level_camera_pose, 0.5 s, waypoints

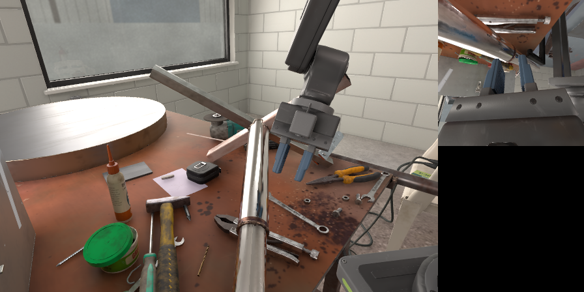R 111 217 384, -36 87 -33, 86 18 -47, 26. Camera 1133, -2 40 92, 100 4 0
R528554346464587467586518453026

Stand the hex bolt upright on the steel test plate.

R553568344442572462566514426026
